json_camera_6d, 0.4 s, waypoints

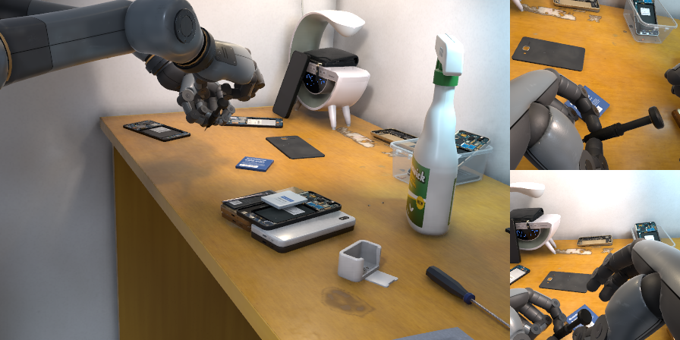R -52 -129 1052, -16 45 88, 96 -14 24, 41, tips 17 19 124, 26 77 125, 6 76 124, -13 40 66. L -76 -75 1131, 23 89 -39, -75 -9 -65, 0, tips 17 -34 107, 25 -54 109, 6 -45 64, -14 -43 56. Base. Camera 377, 4 -95 -32
{"right": {"position": [-0.052, -0.129, 1.052], "rotation": [-0.229, -0.882, 0.412, 0.961, -0.137, 0.240], "gripper": 0.041, "thumb": [0.017, 0.019, 0.124], "index": [0.026, 0.077, 0.125], "middle": [0.006, 0.076, 0.124], "ring": [-0.013, 0.040, 0.066]}, "left": {"position": [-0.076, -0.075, 1.131], "rotation": [0.619, -0.441, -0.650, -0.752, -0.094, -0.652], "gripper": 0.000, "thumb": [0.017, -0.034, 0.107], "index": [0.025, -0.054, 0.109], "middle": [0.006, -0.045, 0.064], "ring": [-0.014, -0.043, 0.056]}, "base": [0.000, 0.000, 0.000]}

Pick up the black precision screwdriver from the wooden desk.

{"right": {"position": [-0.052, -0.126, 1.055], "rotation": [-0.229, -0.883, 0.409, 0.954, -0.121, 0.273], "gripper": 0.042, "thumb": [0.017, 0.018, 0.124], "index": [0.026, 0.075, 0.125], "middle": [0.006, 0.076, 0.125], "ring": [-0.013, 0.040, 0.068]}, "left": {"position": [-0.077, -0.075, 1.131], "rotation": [0.619, -0.440, -0.651, -0.752, -0.092, -0.652], "gripper": 0.000, "thumb": [0.021, -0.046, 0.102], "index": [0.024, -0.045, 0.102], "middle": [0.006, -0.045, 0.063], "ring": [-0.013, -0.042, 0.057]}, "base": [0.000, 0.000, 0.000]}
